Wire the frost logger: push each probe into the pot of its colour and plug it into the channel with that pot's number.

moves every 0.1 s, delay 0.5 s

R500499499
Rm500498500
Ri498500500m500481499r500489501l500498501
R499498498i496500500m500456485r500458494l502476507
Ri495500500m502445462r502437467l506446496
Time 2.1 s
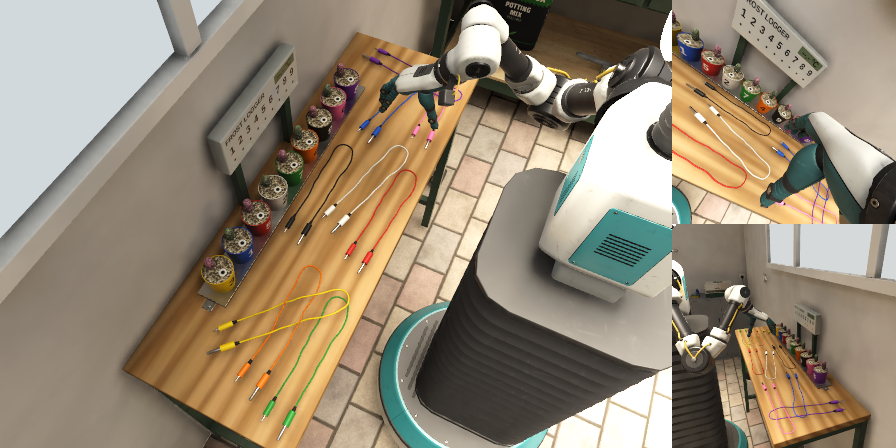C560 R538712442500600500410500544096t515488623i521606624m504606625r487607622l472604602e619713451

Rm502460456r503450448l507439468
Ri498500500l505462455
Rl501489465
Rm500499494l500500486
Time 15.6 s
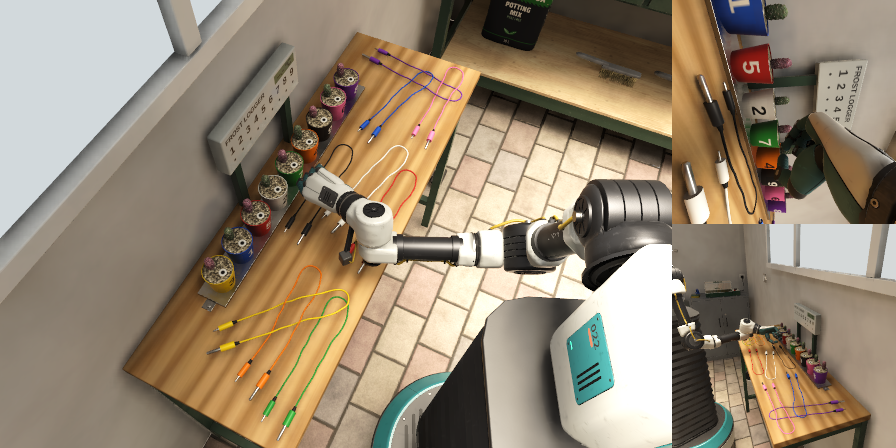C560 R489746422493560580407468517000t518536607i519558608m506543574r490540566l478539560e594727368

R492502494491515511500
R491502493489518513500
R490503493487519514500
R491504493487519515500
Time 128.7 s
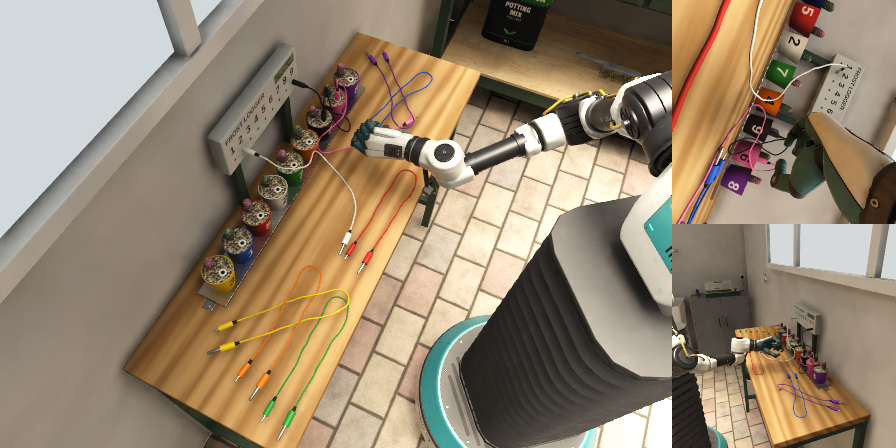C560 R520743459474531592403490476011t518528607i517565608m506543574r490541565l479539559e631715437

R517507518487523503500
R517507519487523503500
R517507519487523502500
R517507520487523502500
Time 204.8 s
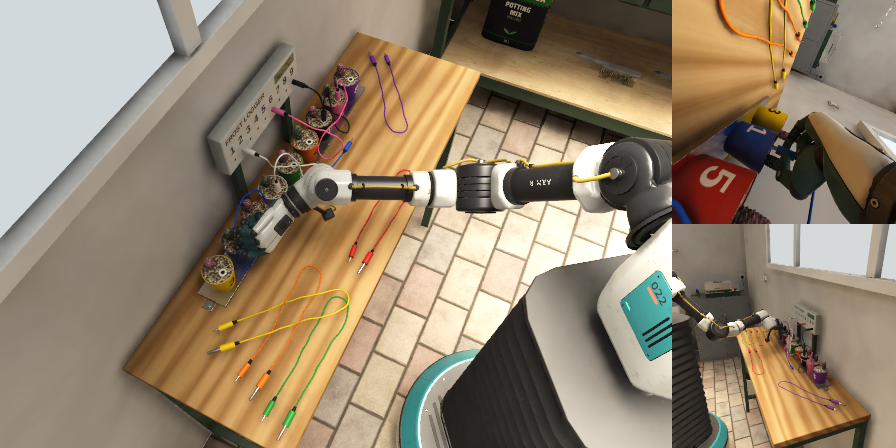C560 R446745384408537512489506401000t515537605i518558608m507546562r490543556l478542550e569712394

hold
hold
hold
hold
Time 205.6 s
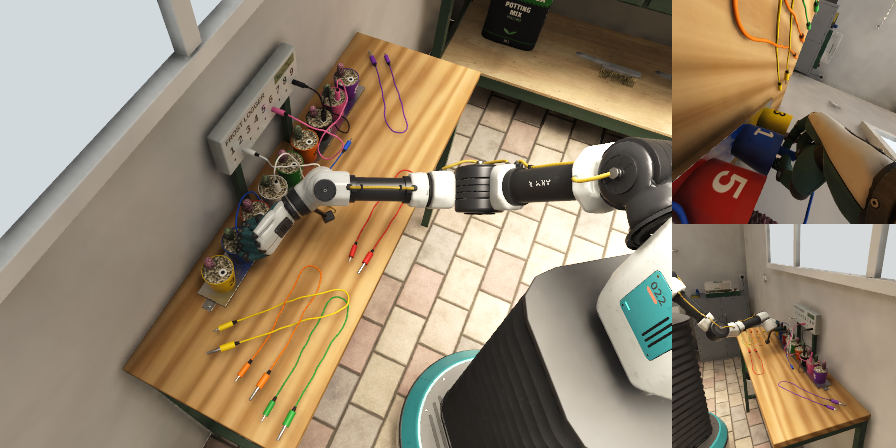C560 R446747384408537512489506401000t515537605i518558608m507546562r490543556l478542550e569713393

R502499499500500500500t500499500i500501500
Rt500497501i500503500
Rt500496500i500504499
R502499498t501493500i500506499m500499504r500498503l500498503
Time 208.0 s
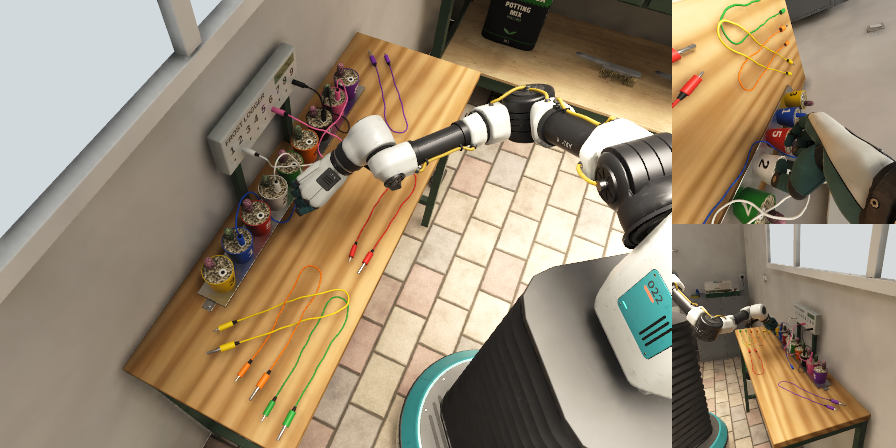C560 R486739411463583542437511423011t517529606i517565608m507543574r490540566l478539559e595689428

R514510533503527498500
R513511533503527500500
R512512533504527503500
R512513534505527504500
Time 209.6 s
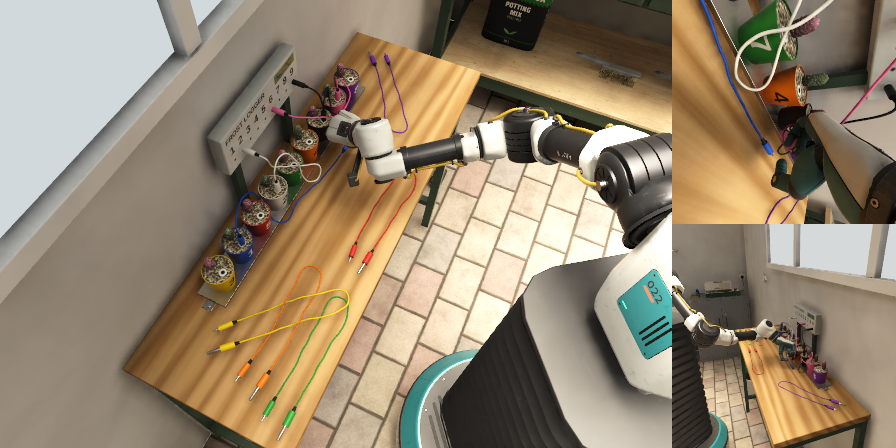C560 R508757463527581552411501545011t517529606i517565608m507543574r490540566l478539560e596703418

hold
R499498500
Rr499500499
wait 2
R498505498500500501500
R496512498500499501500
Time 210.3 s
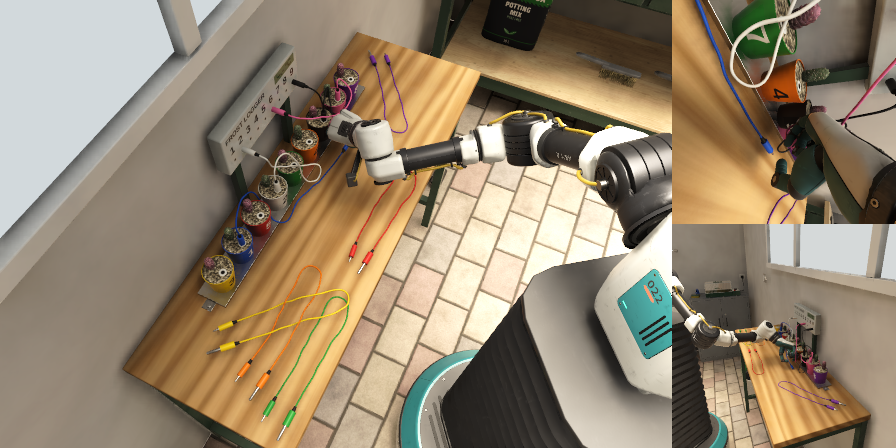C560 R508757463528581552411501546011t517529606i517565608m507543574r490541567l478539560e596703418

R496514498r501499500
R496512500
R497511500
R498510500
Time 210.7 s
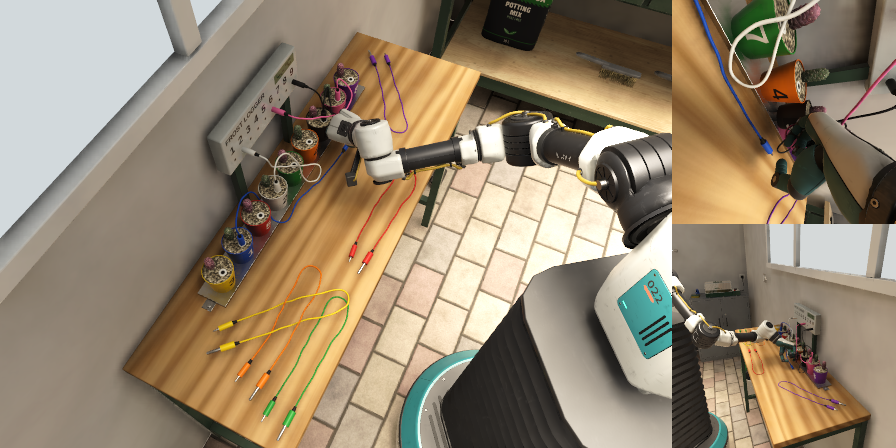C560 R508758463527581552411500546011t517529606i517565608m507543574r489541566l478539560e595704417

R499509499
R500507499
hold
R501502499
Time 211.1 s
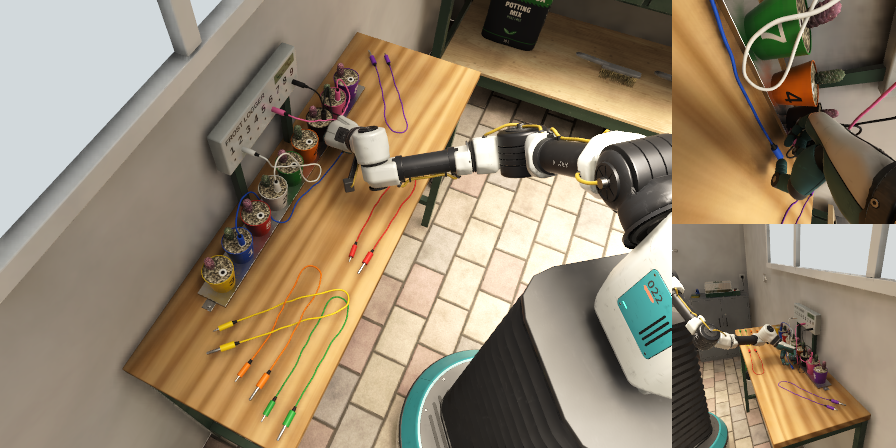C560 R506764463527581552411500545011t517529606i517565608m507543574r490540566l478539560e593708412

hold
Ri500500501
Rt501505501i501496501
hold
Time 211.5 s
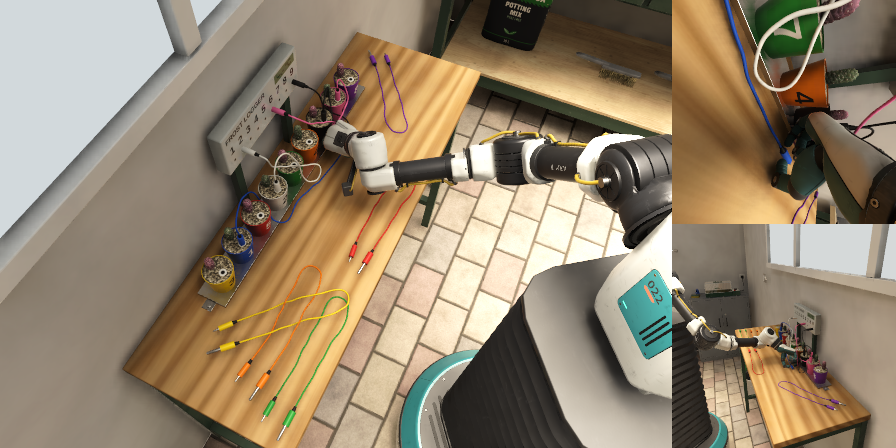C560 R506767463526581552411500545010t517529606i517565607m507543574r490540566l478539560e591710410

Ri501495500
Rt500502500i500495500
Ri500495500
Ri500495501
Rt501497500
Ri501495500
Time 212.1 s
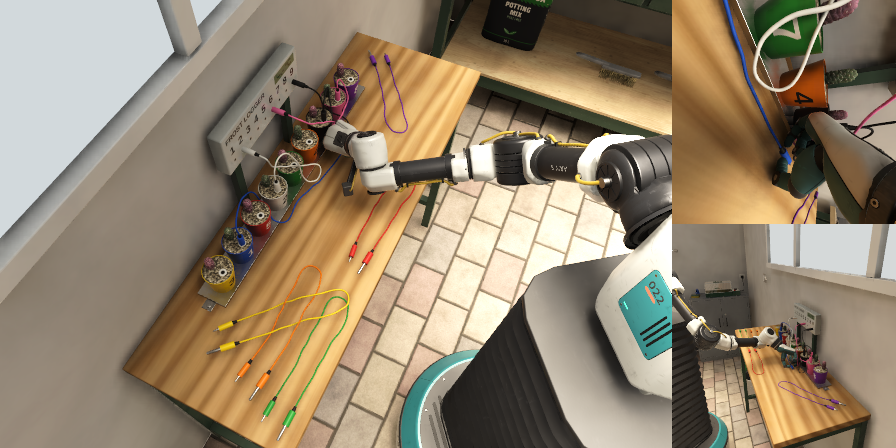C560 R505767463526581552411499545005t517533607i518563608m507543574r490540566l478539560e591710410

Ri501495500
Ri501495500
Rt500501500i500499500
Rt501509496i501493496m500500498r500501499l501500499
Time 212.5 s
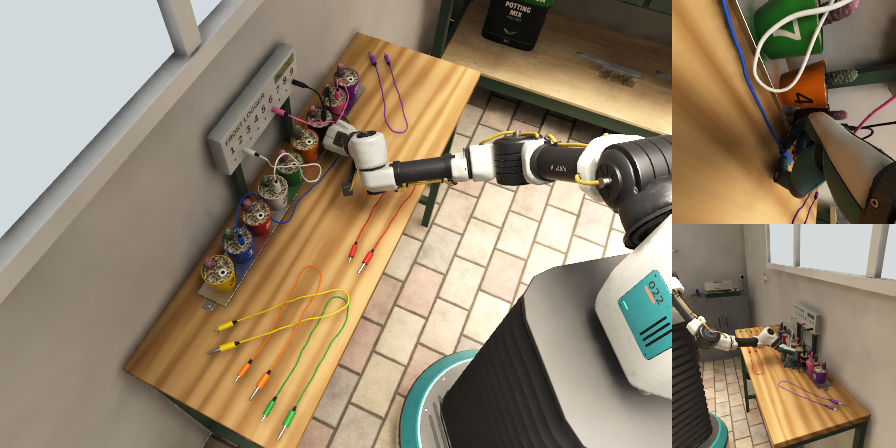C560 R505767463526581552411499545002t517534607i518559608m507543574r490540566l478539560e591710410

Rt502517491i503486491m500500497r500500497l501500497
Rt503521488i504482487m500500497
Rt503521488i505481487m500500497r500500497l501500497
Rm500500497r500500497l501500498
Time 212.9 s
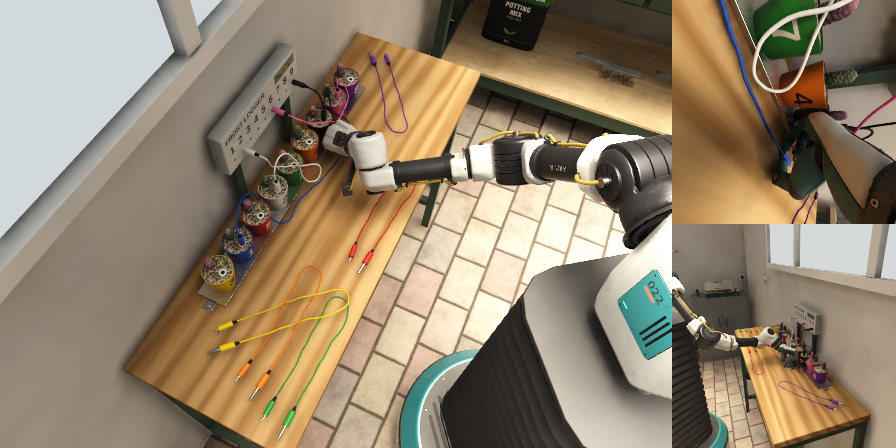C560 R505767463526581552411499545003t518531606i519555607m507543574r490540566l478539560e591710410

Rt503521487i505480486m500500497r500500497l500500498
Rm500500497r500500497l500500498
hold
R502501500m500500497r500501497l500501498
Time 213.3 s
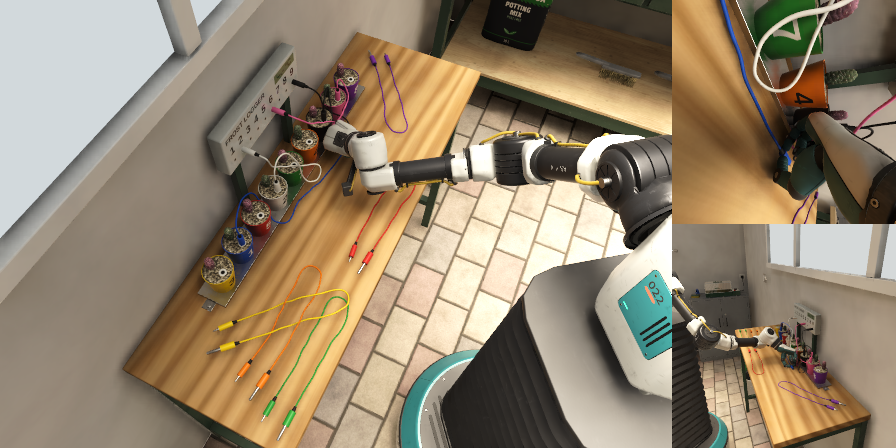C560 R505767463526581552411499545001t518534606i519556607m507543571r490540563l479539557e591710410

R501494499
R501484499m500500497l500501498
R500476497501499499500t502520487i504481487m500501498r499501499
R501473492500498498500t501516490i503484490m500501498r499501498l500501498
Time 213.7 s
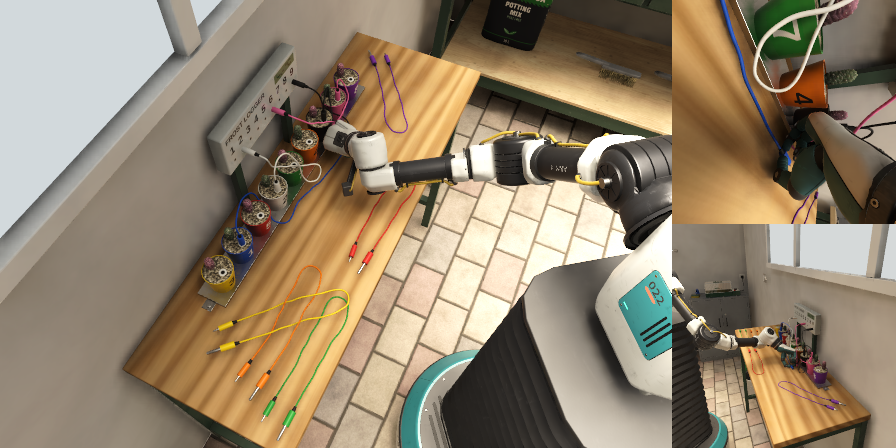C560 R505767463526581552411500545001t517534606i519556608m507543567r491540559l479539554e591710410

R503472483499495496500t500512494i502488494m500501498
R504470474499492493500i502488493r500501499l500501499
R506467463498487489500t501512493r500502500
R506465456497483486500t503514492i500486490
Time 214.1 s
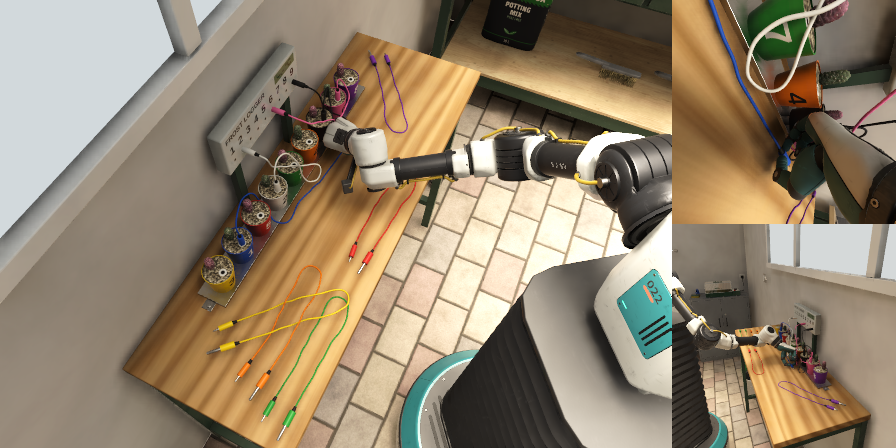C560 R505762463526581552411500545001t518534607i519556608m507544564r490541557l479540552e593707413

R504464452497480485500t503517491i502484489m500500501
R500463451497478485500t504519489i504482487
R496466454498476486500t503521487i504480486
R491469458498475487500t504523485i505479484
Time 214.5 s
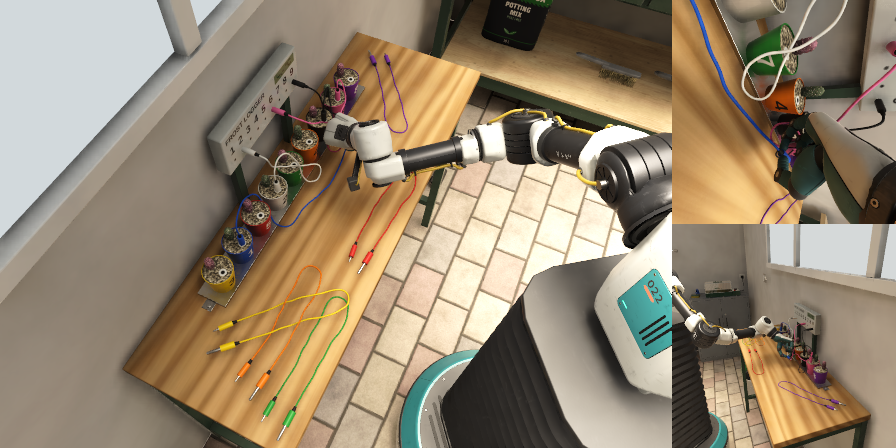C560 R507750453528579554406510534001t516534607i520556609m507545562r490542556l478542550e597700420

R486473462498475488500
R482476465499474490500t504521487i504480485
R478479468500474492500t503517490i503483488m500501499r500501499
R475481471500473493500t503512493i503487492l500501500
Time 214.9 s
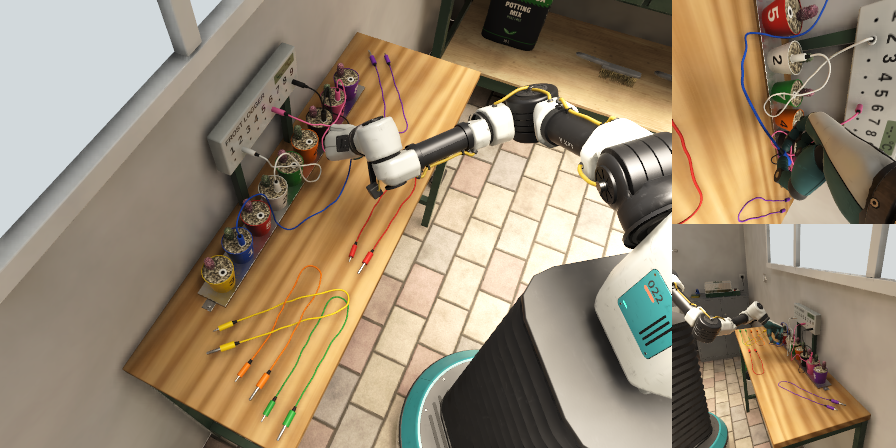C560 R508735434525575561405530503002t517534607i519556609m507545563r490543556l478542550e595693425

R473484474501473494500t503511494i502488493
R471486477502473495500t503513493i503487492
R468487479502473496500t502515491i503485490
R466488481503473497500t502517490i504484489m500499501r500499500l500499501
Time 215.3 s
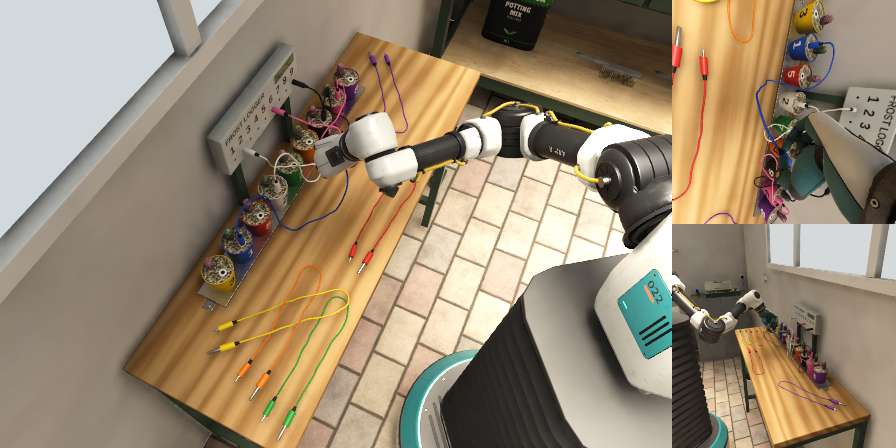C560 R500725420512573567416543468001t516534607i519556609m507545563r490543556l478542550e586702416

R463490486503474498500t502519488i504482487
R458492491503476499500t503521486i504480485
R456496503502484500500t504523485i505479483l501500500
R457499512501492500500
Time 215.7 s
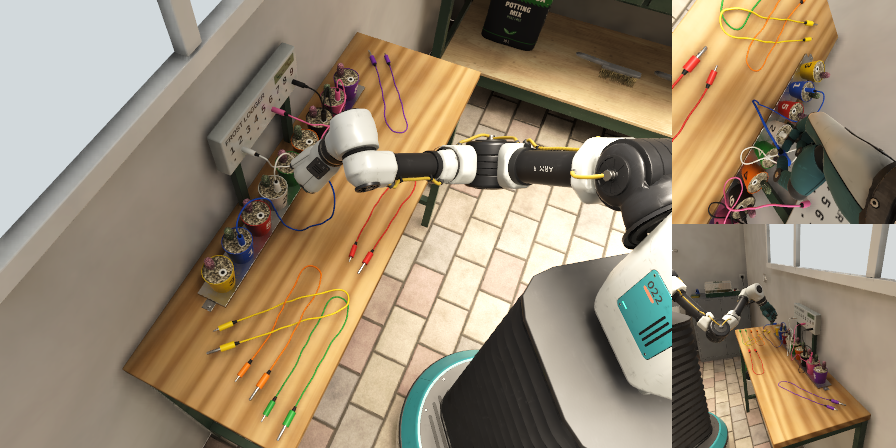C560 R487720410491572569438550439002t517534607i518556609m507546562r490544555l478543550e572708402

R465501515
R475500512501499501500
R489499507
R498498502
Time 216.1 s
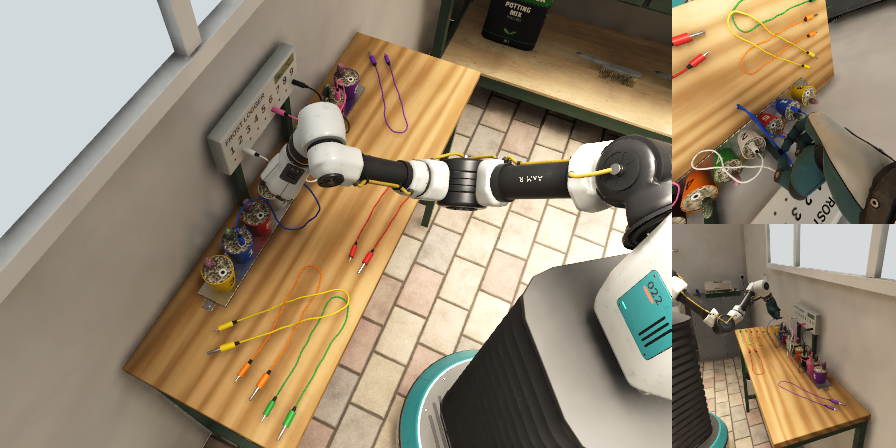C560 R468717407470570565462554425001t516534607i519556609m507545563r490543556l478542551e557706390

Rt504521487i504480485
Rt503517490i503484489m500501499r499501499
Rt502512493i502488492l500501499
Rt502512494
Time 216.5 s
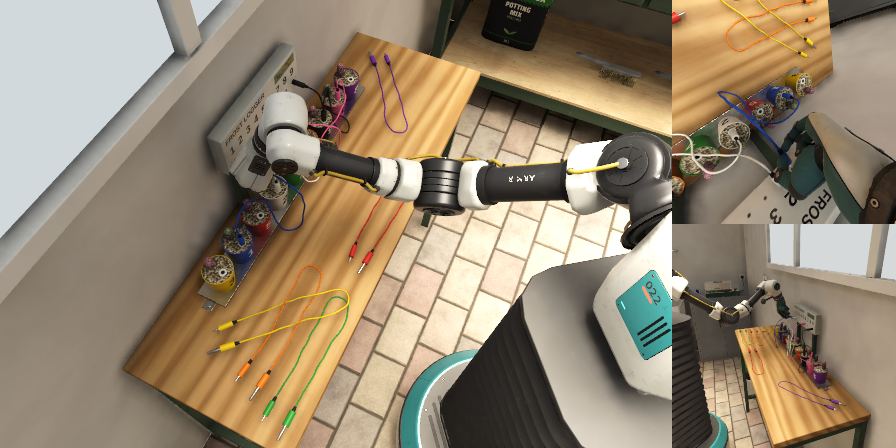C560 R456718412469570565464554424001t516534607i519556609m507545563r490543555l478542551e548700386

hold
R502498500t503511494r500500501l500499501
hold
hold
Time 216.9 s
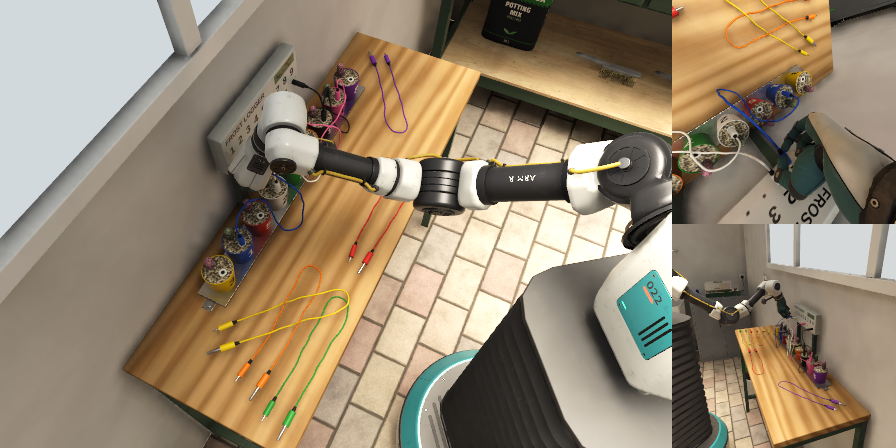C560 R456718412468569565464554424002t516534607i519556609m507546562r490544555l478542550e549700386

hold
R499498499500504501500
R497498499501508501500
R496498499501506501500
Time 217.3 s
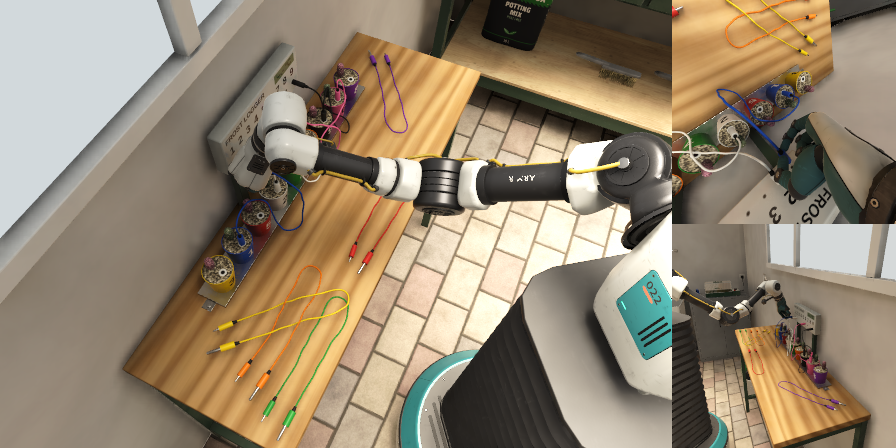C560 R456718412468569565464554424002t517534607i521555609m507546562r490544556l477542551e549700386

R497497500
R497497502
R498498502
hold
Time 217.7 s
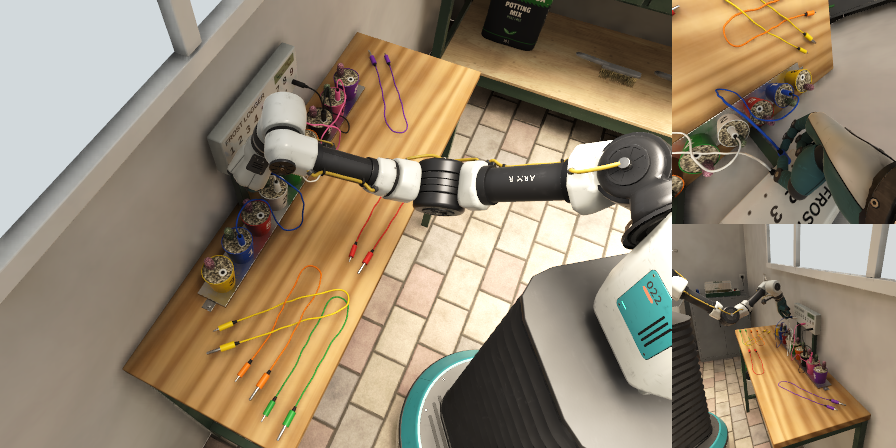C560 R456718412472569567459554427002t517534607i521555609m507546562r490544556l477542551e548700384

hold
hold
R501498499500501500500
hold
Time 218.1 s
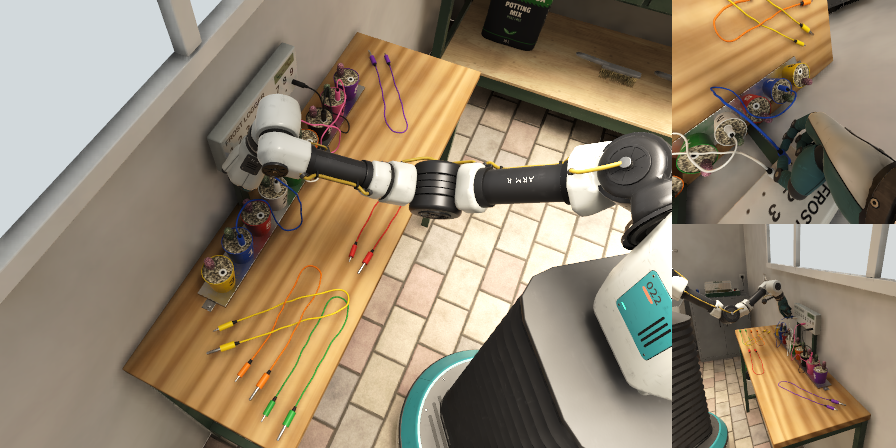C560 R454718413473569568457554428002t517534607i521555609m507546562r490544556l477542551e546698383

hold
R501497499
R500497500
R499497500500501501500
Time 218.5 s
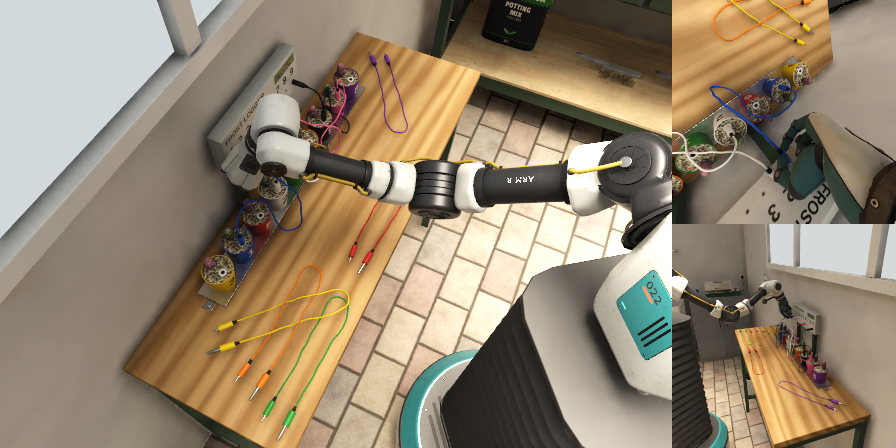C560 R454718413473569568457554428002t517534607i521555609m507546562r490544556l477542551e546698383

R498498501
R497498501t503512494i501487491m500499501l501500500
R497497501t503514493i501485490
Rt502517491i502483488
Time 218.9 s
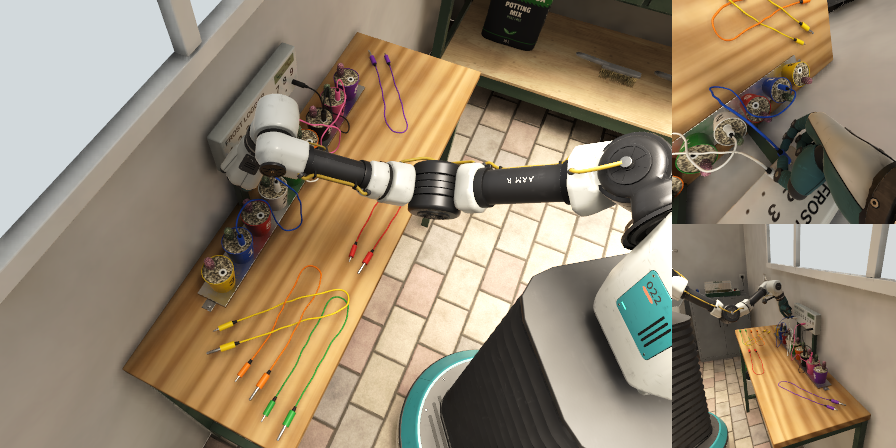C560 R454718413473569568457554428002t517534607i521555609m507546562r490544556l477542551e546698383

Rt501519489i504482487
Rt501521487i504480485
Rt502522486i505478483
Rt501517490i503483488
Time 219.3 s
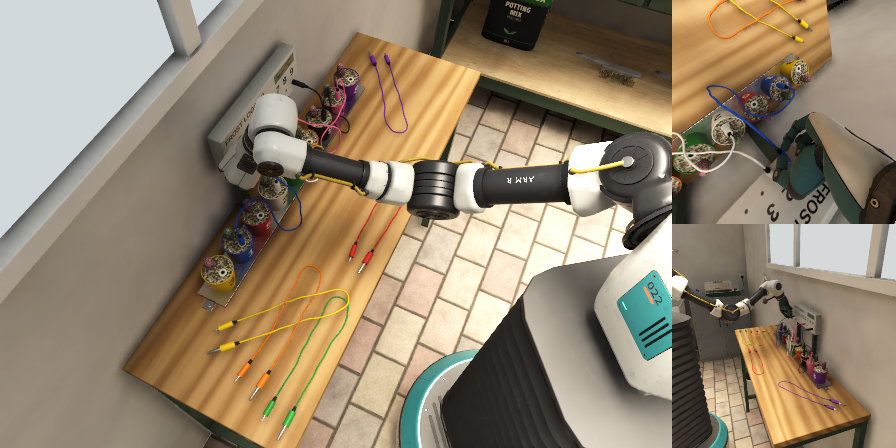C560 R452718413473569568456554428002t519534607i519556609m507545563r490544556l478542551e545697382

R501498500t500506497i501494496
Rt500499500i500501500
R501498499t500496500i500503500
R502498499t500494500i499505500
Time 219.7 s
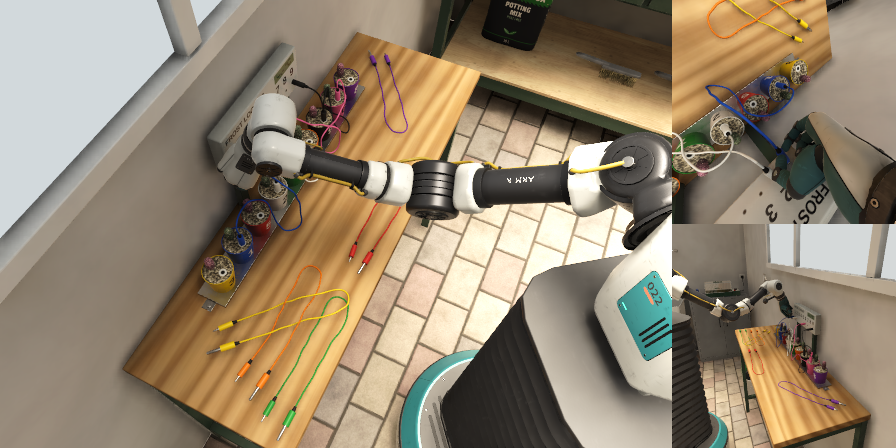C560 R452718413473569568456554428001t520534607i519556609m507545563r490544556l478542551e545697382

R506499498499501499500t499497500i499508499m500499505r500498503l501498504
R510500497499501498500t498500500i499505499m500498507r500499503l500499503
R511501498499501498500m500498507r500499505l501498505
R510500499499502498500m499500506r500499503l500500503
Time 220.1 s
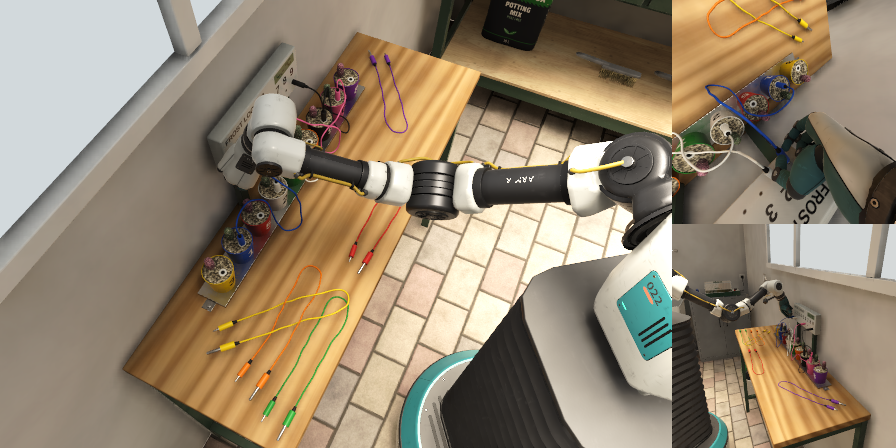C560 R452718413473568568456554428003t520533607i519557609m507545563r490544556l478542551e545697382

R507499499m499501504r501497504l500500503
Rm500501503r500498504l500500503
Ri500499500r500499503l501500502
Rm500500501r500500502
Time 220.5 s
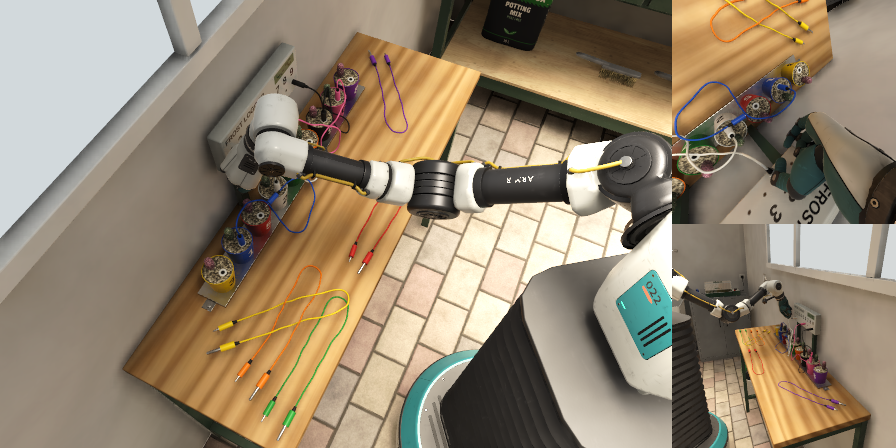C560 R455719413475570567456554428008t518530607i518564608m507543569r490542559l478540554e546698383

Rr500501502l501500501
hold
Rt500505500i501495500l500499501
R501498499
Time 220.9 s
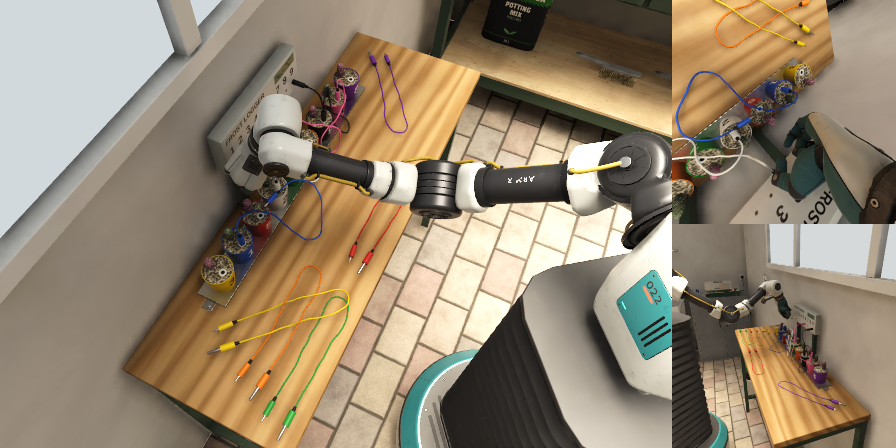C560 R456719412477570567456554428008t518531607i518564608m506543574r490540564l478540558e547699384

Ri501494500
Ri500494500
Ri500495500
Rt500498499i501494499
Rt500504497i501494496m500500499r500500499l501500499
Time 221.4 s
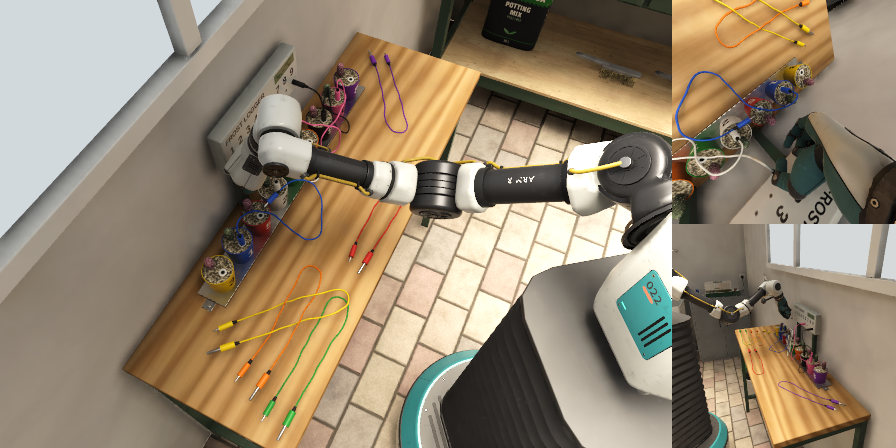C560 R456719412477570567456554428004t518533607i518561608m506543574r490541566l479539560e547699384

Rt500502500i500497500m500500501r500499500l501500500
Rt500503501i500500501m500500501
Rt500503501
Rt500504500
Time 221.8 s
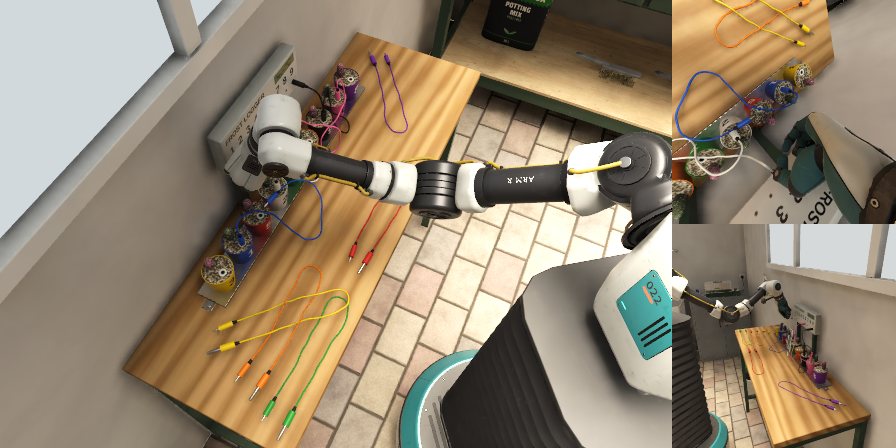C560 R456719412477570567456554428000t518536607i519554609m506543574r490541566l478539560e547699384

Rt500505500
Rt501508496i502492495m500500499r500501499l500500499
Rt501505496i501493496m500500497r500500497l501500497
R500498500t500501498i500497498m500500497
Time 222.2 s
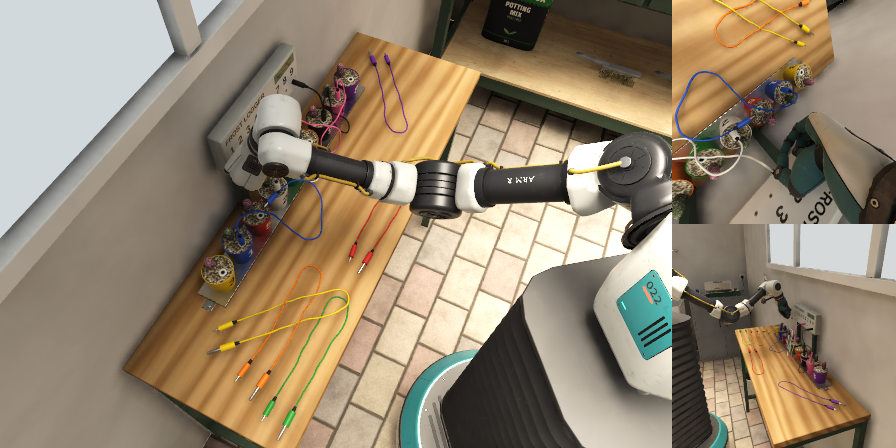C560 R456719412477570567456554428000t518538607i519551608m506543574r490540566l479539560e547699384

R498498501i500498499m500500497r500500497l501500497
R496498501m500500497r500500497l500500498
R496498501t500502499m500500497l500501498
R496498502r500501498
R496498502i500499499m500501499l500501499
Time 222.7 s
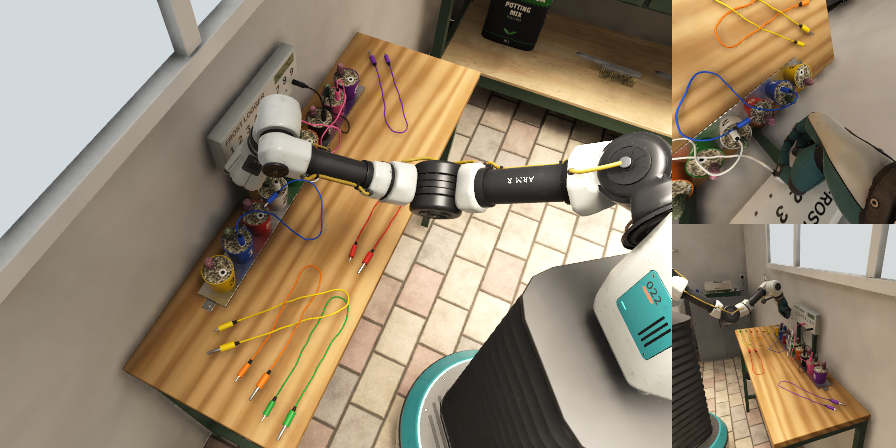C560 R456719412477570567456554428000t518540606i519550608m506543572r490540564l479539558e546699384

R495498502
R495497502
R497497501
hold
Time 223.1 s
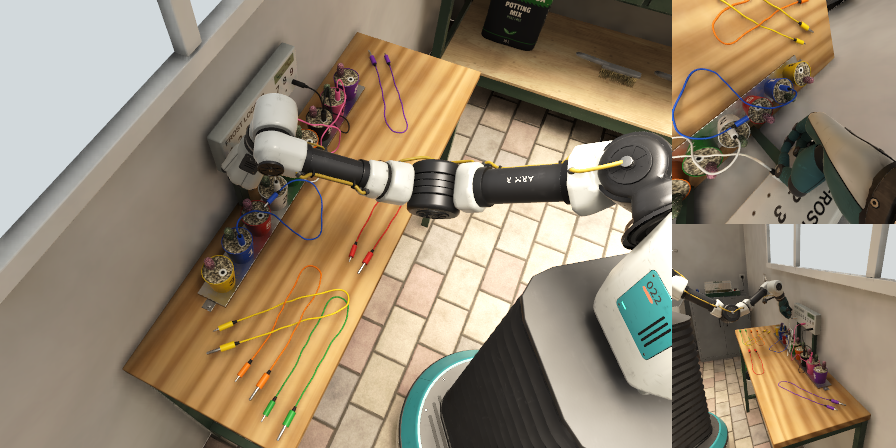C560 R454719413477570567456554428000t517539606i519551608m506543569r490540561l479539555e545697383

hold
hold
Rt500501499i500500499l500500501
R501498499t500497500i500505500m500500502r500500502l500500502
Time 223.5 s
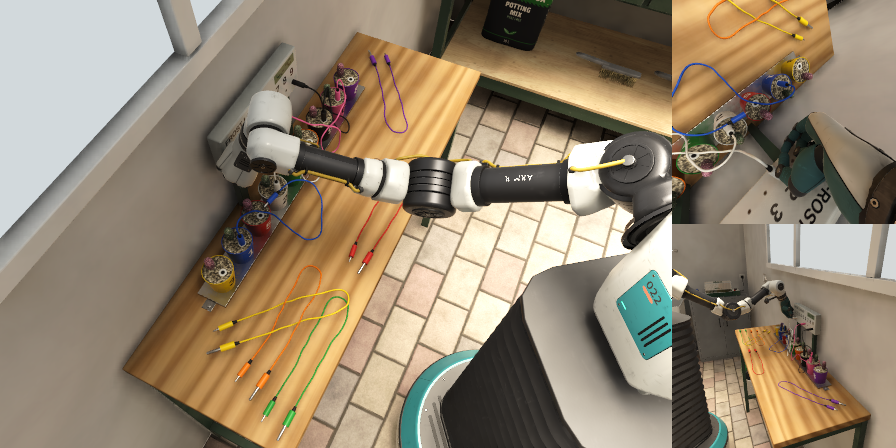C560 R452719415477570567456554428000t517539606i519551608m506544568r490541560l479540554e543695382

Rt500492500i499510500r500499503
Rt500491500i498512500m500500502r500498503
Rm500500502r500500502l500499502
Rm500500502r500500502l499499503
R504496497i500501500m500500502
R506494494i500499500m500500502r499500502l500499504
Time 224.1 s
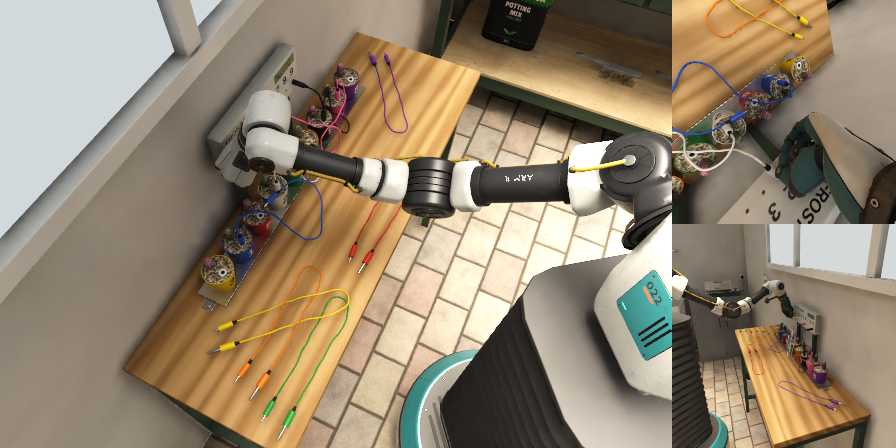C560 R452719415477570567456554428000t517537606i519556607m506544570r491540562l479540556e543695382

R507493492r499501501l501500502
R508493491r500501501
R508493492m500500501
R507492492l500500499
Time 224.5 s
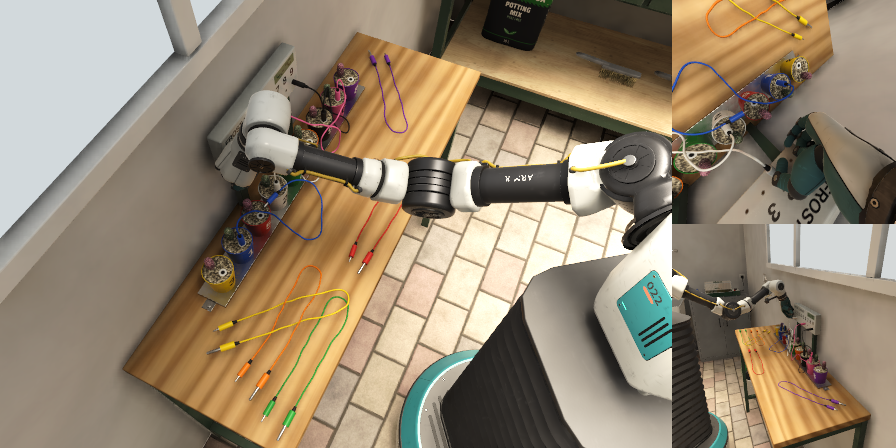C560 R452719414477570567456554428009t517530606i518565608m507544572r491539565l478539558e543695382

Rt500501500
hold
hold
hold
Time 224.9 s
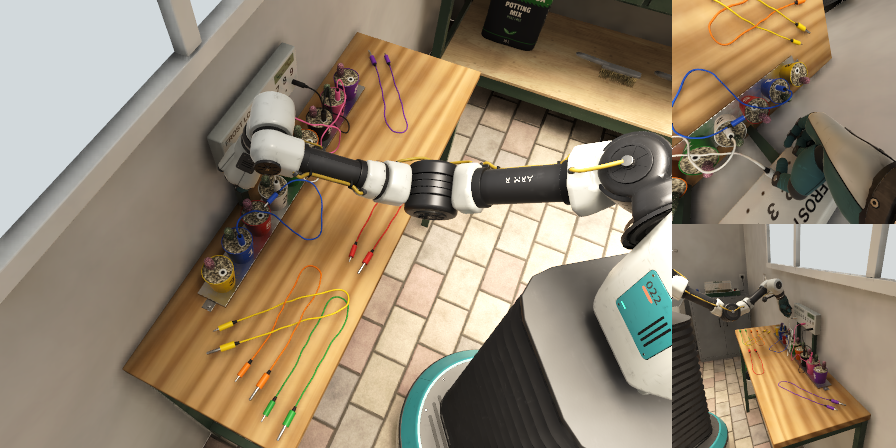C560 R454716411477570567456554428009t517530606i518564608m507544573r490540566l479539560e544697382

hold
hold
R502497499
R502497498
